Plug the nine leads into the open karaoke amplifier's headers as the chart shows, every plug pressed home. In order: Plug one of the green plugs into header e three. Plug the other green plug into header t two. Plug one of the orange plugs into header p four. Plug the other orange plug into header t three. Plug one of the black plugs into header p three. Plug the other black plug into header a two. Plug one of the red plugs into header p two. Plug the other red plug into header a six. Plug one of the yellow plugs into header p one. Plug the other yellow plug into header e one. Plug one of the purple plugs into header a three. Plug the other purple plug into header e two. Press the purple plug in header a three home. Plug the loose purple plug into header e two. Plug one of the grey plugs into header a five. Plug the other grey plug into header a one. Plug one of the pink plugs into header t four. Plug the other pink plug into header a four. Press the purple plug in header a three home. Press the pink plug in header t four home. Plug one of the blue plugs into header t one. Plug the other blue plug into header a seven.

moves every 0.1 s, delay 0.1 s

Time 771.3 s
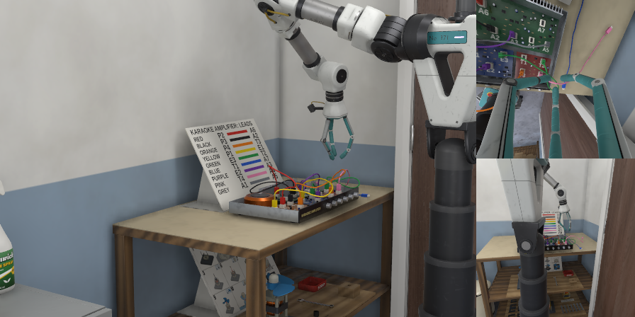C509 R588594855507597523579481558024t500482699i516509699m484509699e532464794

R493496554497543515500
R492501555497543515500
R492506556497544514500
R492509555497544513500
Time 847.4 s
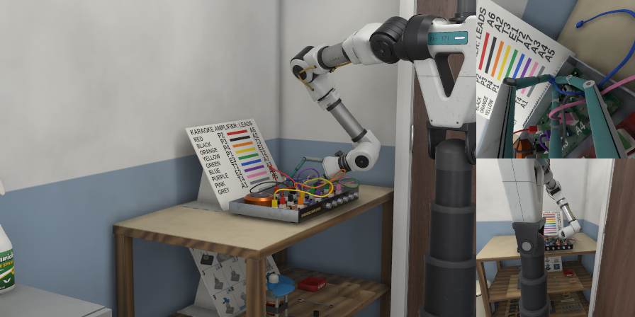C509 R552620865423537551531593479006t500481700i505501700m497501700e563516836

R500498499t500510497i485493494m515492494
R500497499t500511497i485493493m515492493
R500495499
R500493499
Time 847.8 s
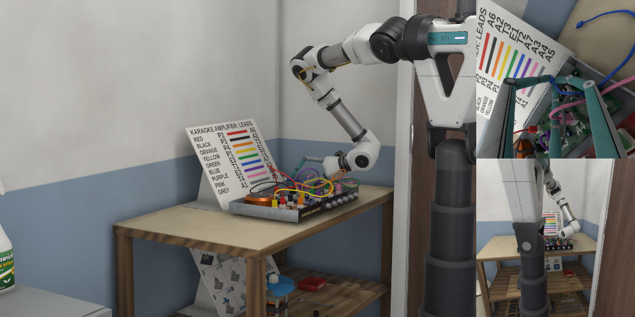C509 R552620865423537551531593479005t500482699i505501700m497501700e563516836

R501491499
R501488499
R501485499
R501482499
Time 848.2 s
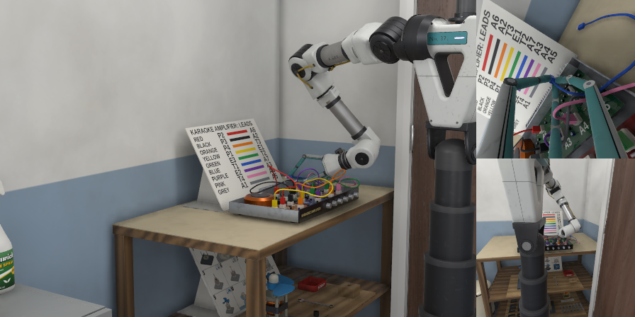C509 R552617865423537551531593479005t500482699i505501700m497501700e562514836

R501481498
R501485498
hold
hold
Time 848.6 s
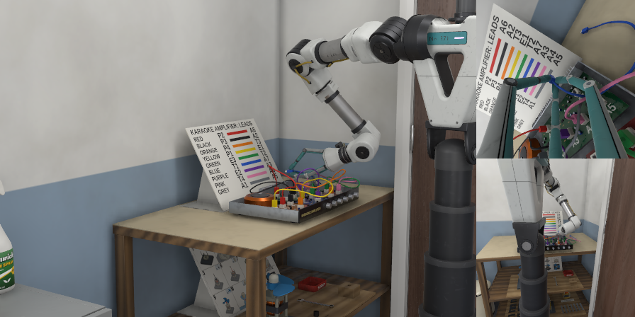C509 R553612865423537551531593479005t500482699i505501700m497501700e560510835

R500498499
hold
hold
hold
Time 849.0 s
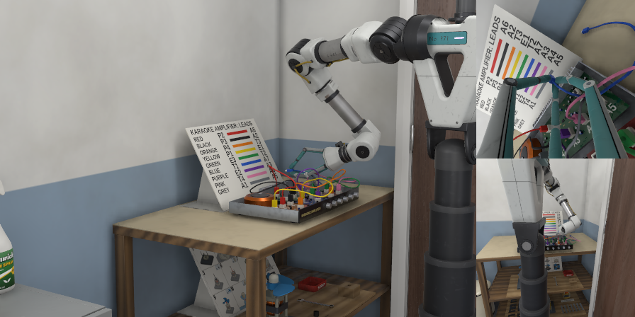C509 R553612865423537551531593479005t500482699i505501700m497501700e560509835

hold
hold
R500498499
hold
